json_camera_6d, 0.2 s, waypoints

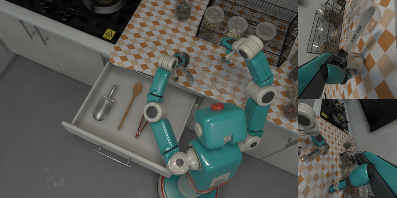R 276 -171 1015, -2 38 92, -35 -87 35, 63, tips 10 -8 81, 14 69 82, 3 70 83, -8 70 80, -19 69 68. L 128 -151 1245, -12 17 98, -84 50 -19, 0, tips 11 -24 82, 16 -33 83, 3 -30 80, -8 -29 80, -18 -31 72. Camera 1417, 2 -38 -92
{"right": {"position": [0.276, -0.171, 1.015], "rotation": [-0.936, 0.317, -0.154, -0.352, -0.868, 0.352], "gripper": 0.063, "thumb": [0.010, -0.008, 0.081], "index": [0.014, 0.069, 0.082], "middle": [0.003, 0.070, 0.083], "ring": [-0.008, 0.070, 0.080], "little": [-0.019, 0.069, 0.068]}, "left": {"position": [0.128, -0.151, 1.245], "rotation": [0.524, 0.847, -0.086, -0.843, 0.502, -0.194], "gripper": 0.000, "thumb": [0.011, -0.024, 0.082], "index": [0.016, -0.033, 0.083], "middle": [0.003, -0.030, 0.080], "ring": [-0.008, -0.029, 0.080], "little": [-0.018, -0.031, 0.072]}}

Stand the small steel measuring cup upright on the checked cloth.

{"right": {"position": [0.275, -0.171, 1.015], "rotation": [-0.936, 0.317, -0.153, -0.352, -0.868, 0.352], "gripper": 0.063, "thumb": [0.010, -0.008, 0.081], "index": [0.014, 0.069, 0.082], "middle": [0.003, 0.070, 0.083], "ring": [-0.008, 0.070, 0.080], "little": [-0.019, 0.069, 0.068]}, "left": {"position": [0.128, -0.146, 1.261], "rotation": [0.524, 0.847, -0.084, -0.843, 0.503, -0.191], "gripper": 0.000, "thumb": [0.007, -0.048, 0.068], "index": [0.013, -0.026, 0.080], "middle": [0.003, -0.029, 0.079], "ring": [-0.006, -0.022, 0.076], "little": [-0.018, -0.031, 0.072]}}
